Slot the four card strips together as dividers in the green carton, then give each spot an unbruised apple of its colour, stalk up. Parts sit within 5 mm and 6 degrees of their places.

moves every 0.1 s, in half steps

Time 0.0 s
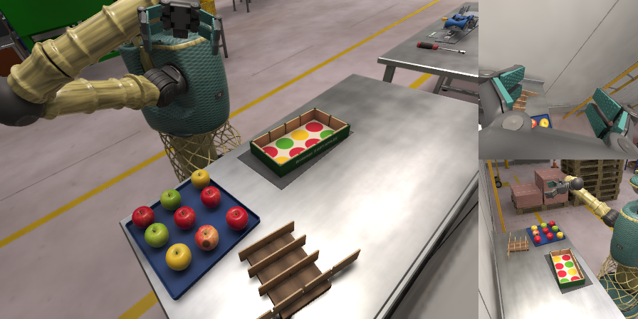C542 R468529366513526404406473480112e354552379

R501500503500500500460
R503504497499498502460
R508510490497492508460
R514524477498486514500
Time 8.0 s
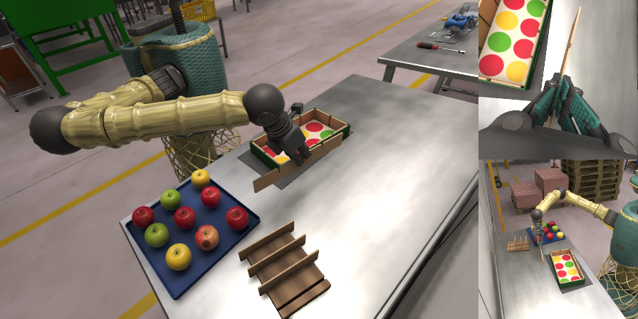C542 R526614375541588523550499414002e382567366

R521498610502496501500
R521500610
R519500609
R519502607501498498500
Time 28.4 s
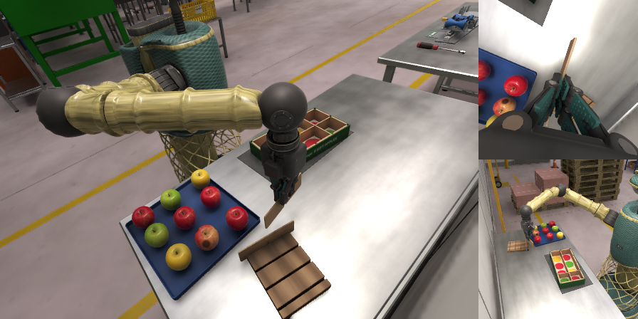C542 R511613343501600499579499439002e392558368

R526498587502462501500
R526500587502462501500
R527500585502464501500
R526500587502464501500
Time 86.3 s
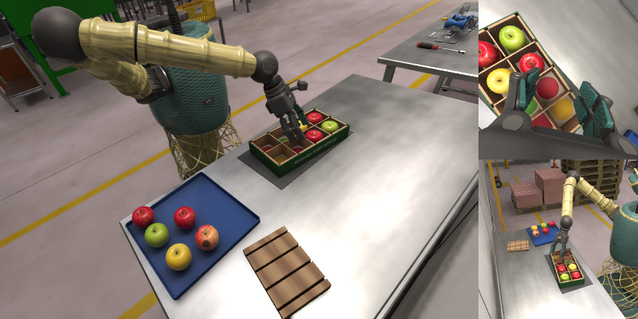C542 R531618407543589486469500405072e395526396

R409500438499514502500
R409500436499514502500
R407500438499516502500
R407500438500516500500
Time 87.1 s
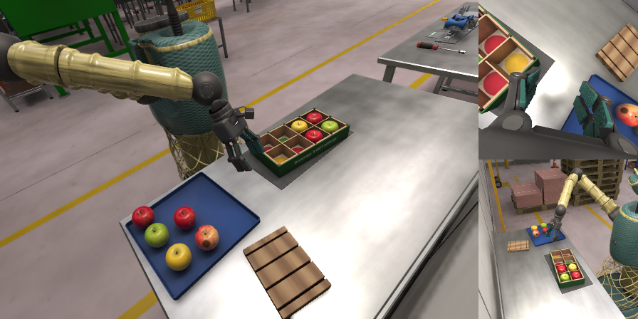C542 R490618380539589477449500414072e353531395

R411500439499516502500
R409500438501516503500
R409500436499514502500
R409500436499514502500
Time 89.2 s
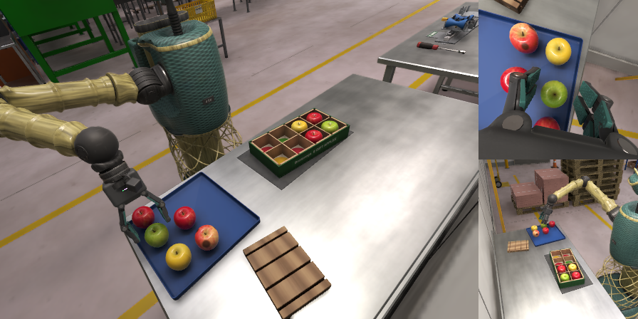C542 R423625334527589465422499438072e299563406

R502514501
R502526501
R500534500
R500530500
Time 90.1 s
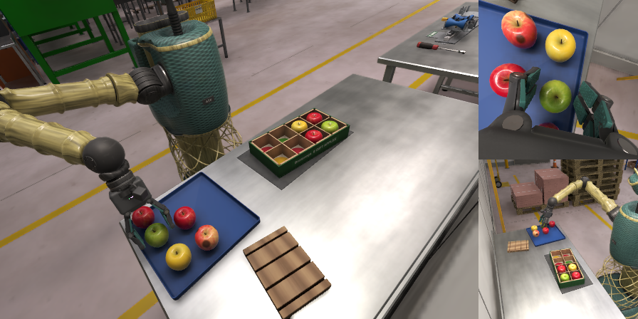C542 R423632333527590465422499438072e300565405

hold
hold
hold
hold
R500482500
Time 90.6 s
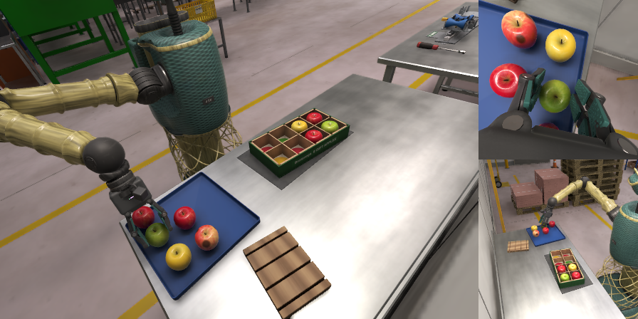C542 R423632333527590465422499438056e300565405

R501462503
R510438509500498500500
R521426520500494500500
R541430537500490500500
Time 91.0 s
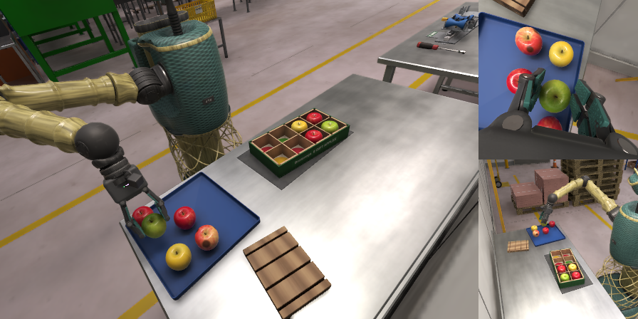C542 R425620335528589465423500436056e300561406

R560444554500486500500
R569464565502486501500
R574478569500486500500
R576490569500486500500
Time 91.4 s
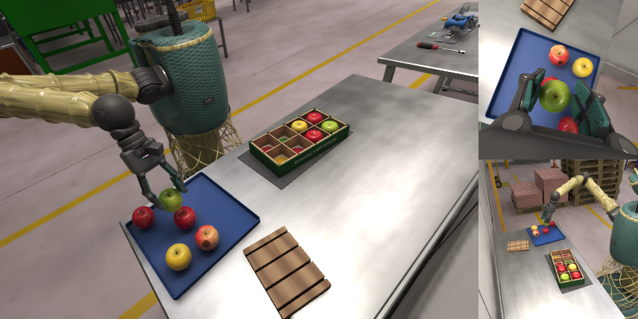C542 R437612347531590468429500430056e307551405

R579496572500484500500e549466485
R579500572500484500500
R579500572501484498500
R577498572503486499500
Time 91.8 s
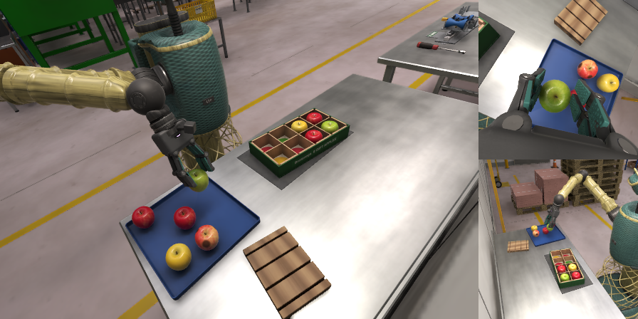C542 R456611364534590472439499421056e319542402

R577498572503486499500
R579500572500484500500
R577500572500484500500
R577498572501486498500
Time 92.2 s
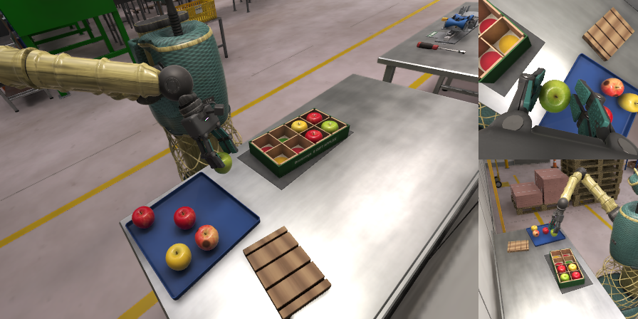C542 R471611378537590476446499416056e335533400

R577498572501486498500
R577500572501486498500
R578500570501484498500
R578498570500484500500
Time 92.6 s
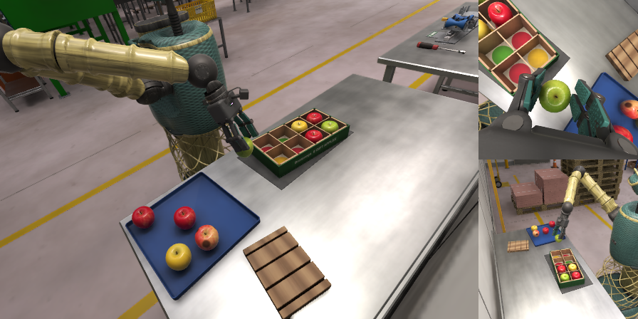C542 R490611396540590480457499410056e352526399

R578498570500486500500
R578498570501486498500
R577500572501484498500
R576504571501484498500
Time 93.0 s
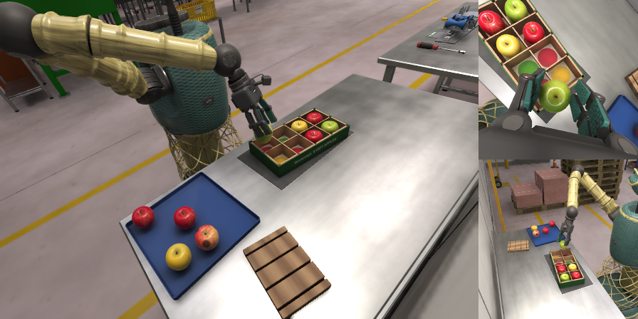C542 R505611409541590484466499406056e371520400

R576508569501486498500
R572516564500486500500
R560524554500488500500
R539526536
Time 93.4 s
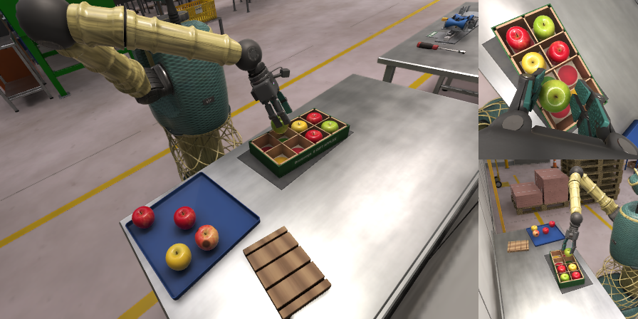C542 R522615425542590489477499403056e390518402

R518526516501498498500
R505516504
R502506501
hold
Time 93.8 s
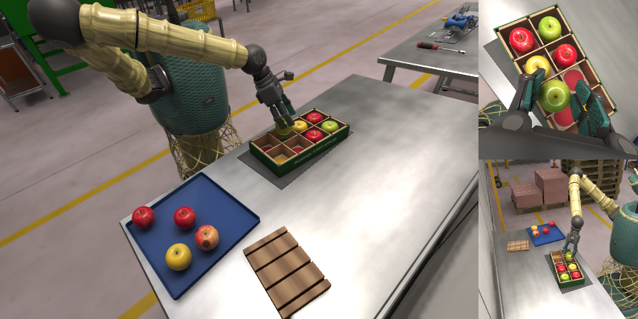C542 R525618428543590490478499403056e394519402

hold
hold
hold
hold
R496510499
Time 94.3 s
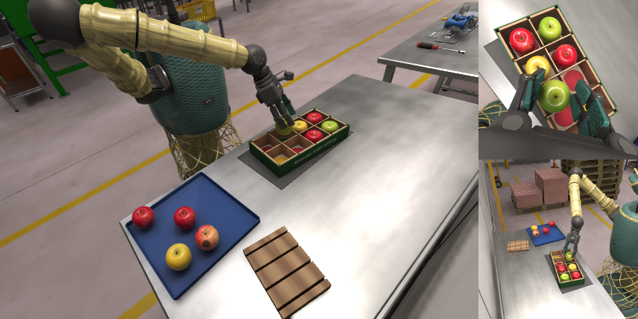C542 R525619428543590490478499402056e394519402

R494524498
R496536499
R498540499
R499538502
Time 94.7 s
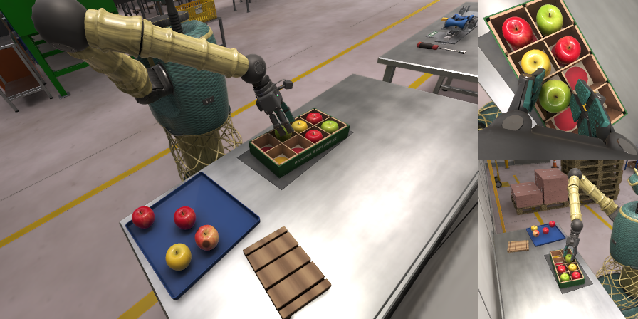C542 R524627427543590490478499403056e396521401

R499532502
R499524502
R500516500500500500506
R502508501
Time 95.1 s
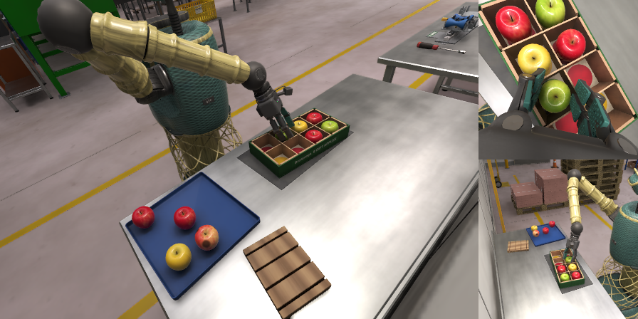C542 R524631427543590490478499402061e399522400

hold
hold
hold
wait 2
R500482500
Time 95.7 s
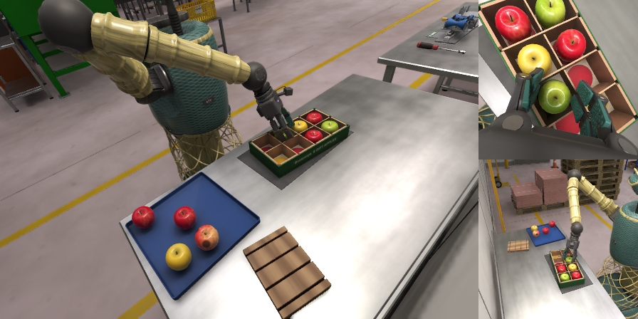C542 R524631427543590490478499403062e399522400

R497462497500502500510
R480448483500504500500
R461444464500508500500
R441456443500514500500
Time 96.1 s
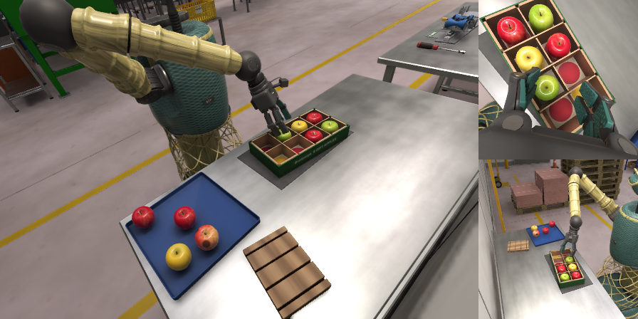C542 R518620422543590488473500404072e390520400

R428476430500518500500
R424490424500520500500
R421496421500520500500
R420500423499520502500
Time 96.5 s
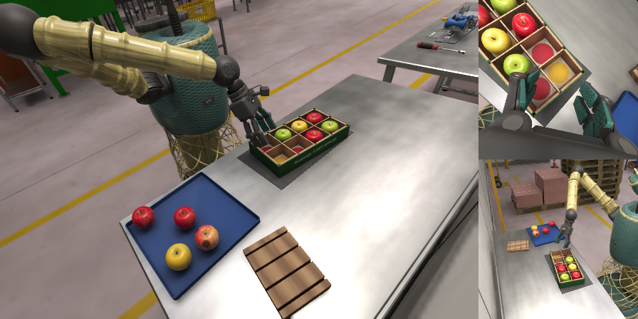C542 R501618405541589482459500409072e369521399

R422500424499520502500
R422500424499522502500
R420500423499522502500
R422500424499520502500
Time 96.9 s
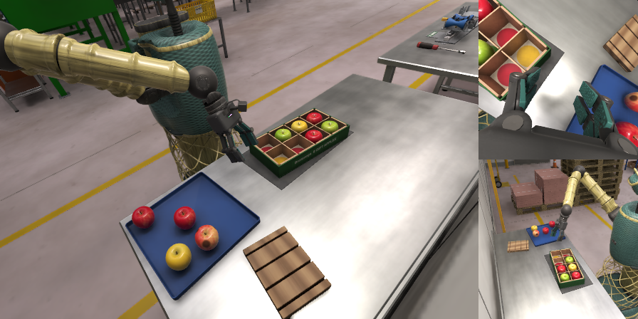C542 R484618388537590476445500416072e351525400

R420502423499520502500
R422500424500520500500e425532505
R424500424499520502500e431534505
R424500424497520501500
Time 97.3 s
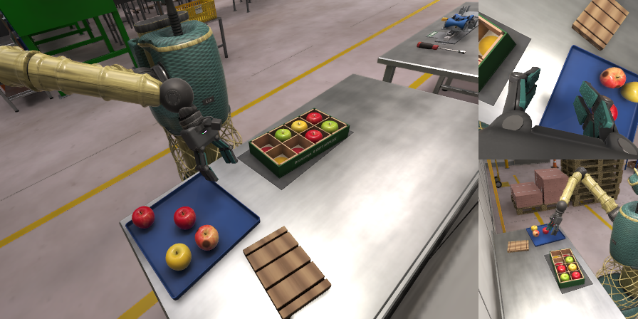C542 R468618373534590472435501424072e334533401

R424500422497522501500
R422502424499522502500
R422506424499520502500
R427512428499520502500
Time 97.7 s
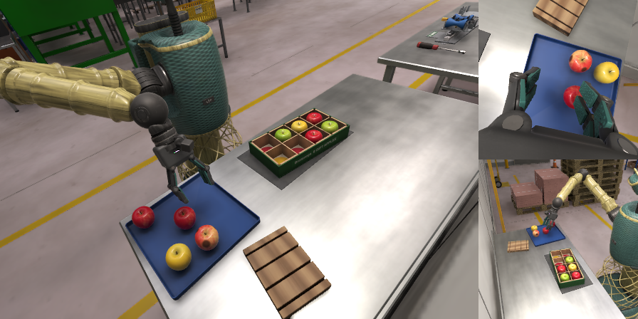C542 R449619354529590466423500436072e321540403

R437518437497518501500
R457522457497512501500
R478524478
R492514491
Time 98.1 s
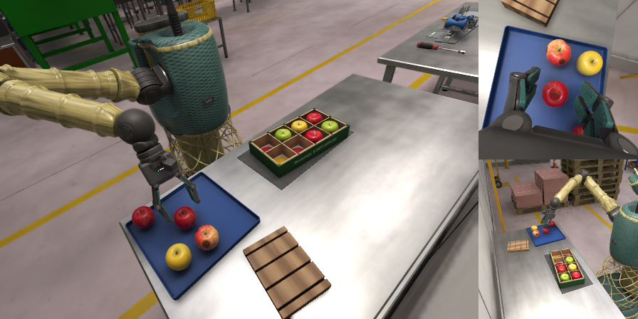C542 R441624346526590464419500442072e315545403

R497504497
R500500500
hold
hold
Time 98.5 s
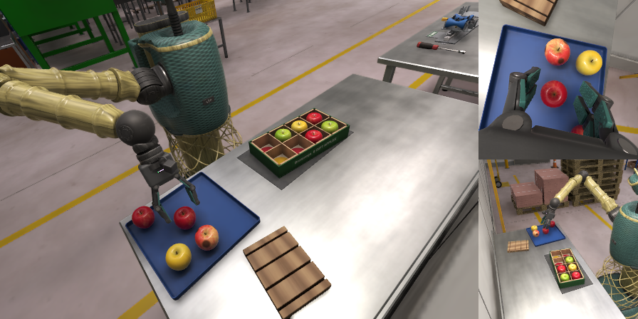C542 R441624346525590464419499442072e315546403

hold
R502514501
R502530501
R502536501
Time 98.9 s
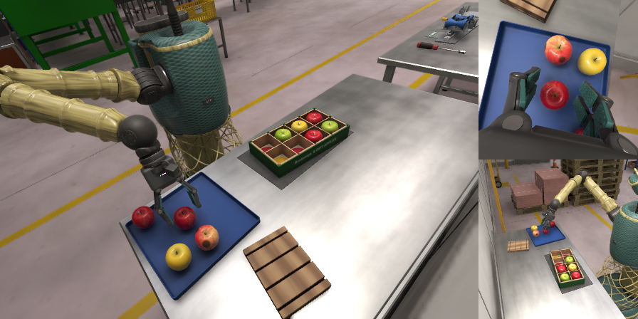C542 R441629346525590464419499442072e315546403

R502532501
R501518503
R501506503
hold
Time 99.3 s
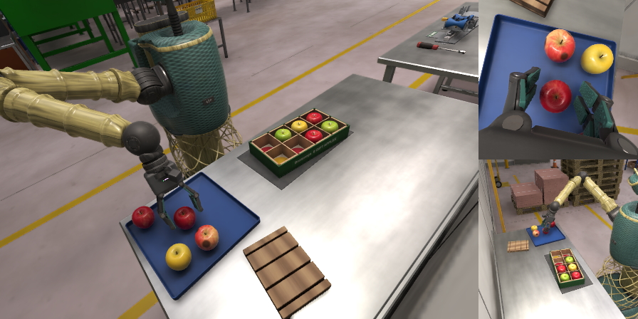C542 R441632346525590464419499442072e316547401

R500498500500500500482
hold
hold
hold
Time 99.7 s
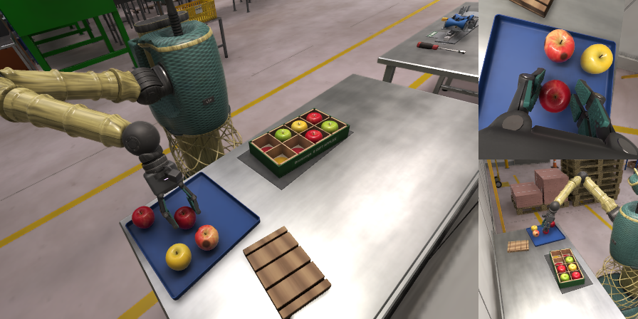C542 R441632345525590464419499442056e316547401

hold
hold
R502484501
R503464503
R510440508500496500500
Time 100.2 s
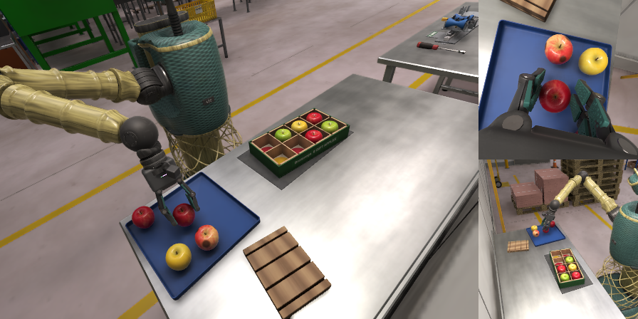C542 R441629346525590464419499442056e316546402

R522426516500492500500
R543430529500486500500
R565442545500484500500
R577464553500482500500
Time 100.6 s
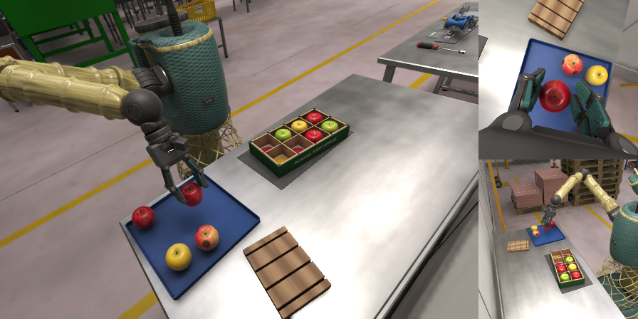C542 R452613353529590466426499433056e320539404

R582480557500482500500
R584490559500482500500
R584496559500482500500
R586500560501482498500
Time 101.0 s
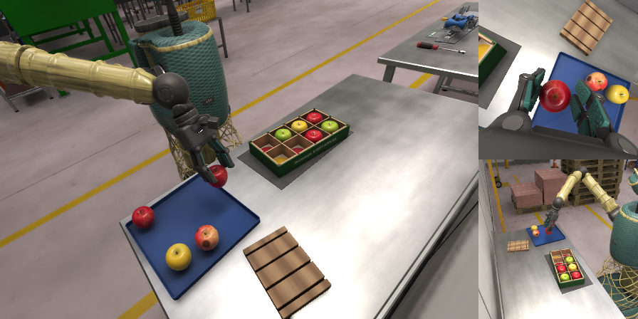C542 R470611366533590471435499424056e334531402

R589500561501480498500
R587500560502480501500
R586500560502482501500
R586500560501482498500
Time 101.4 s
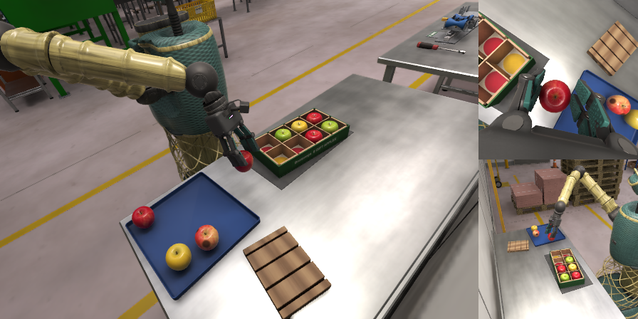C542 R489611379536590476447499415056e351526400

R586498560501480498500
R584500557501480498500
R586500558501482498500
R586500560501482498500
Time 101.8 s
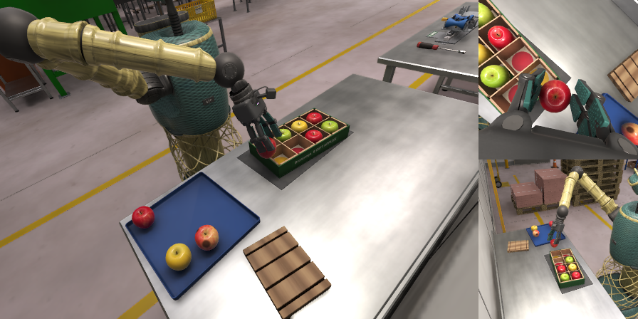C542 R508611392540590482459500409056e369523398

R586500560500480500500
R584504559500482500500
R584508557501482498500
R577514555501482498500
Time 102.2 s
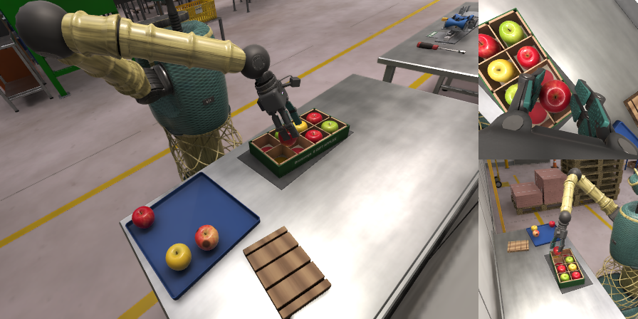C542 R527613405542590488472500404056e387522398

R563522544501486498500
R541526528501492498500
R520524515
R507514504
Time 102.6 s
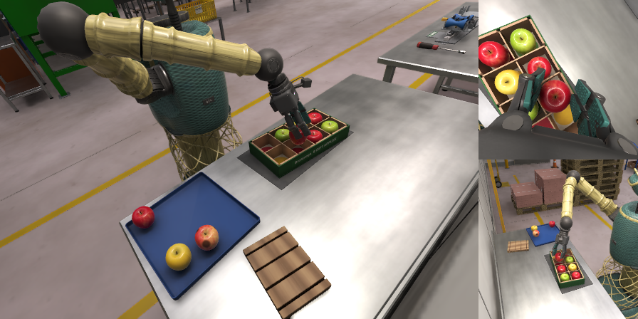C542 R535618411543590490477500403056e398524398

R501506503
hold
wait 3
R498500499
hold
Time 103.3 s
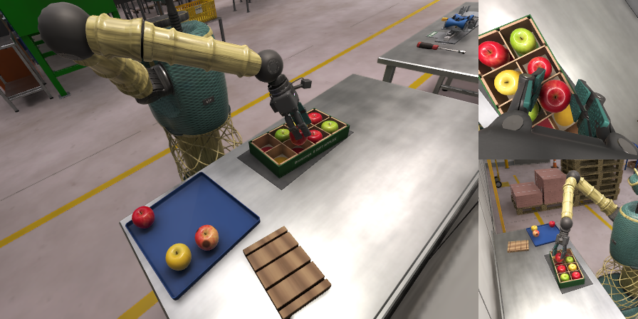C542 R535618411543590490477500403056e398525398

R499500497
hold
hold
R499500502
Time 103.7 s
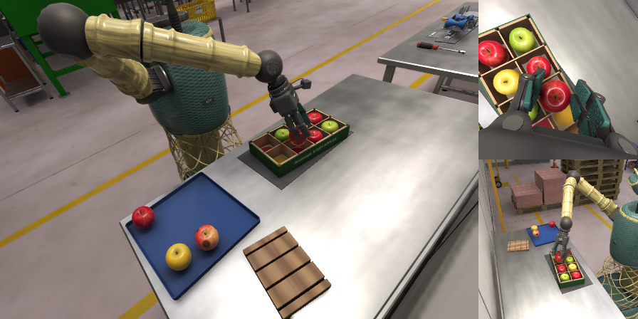C542 R534619410543590490477500403056e398525397

hold
R499506502
R501516503
R503528503
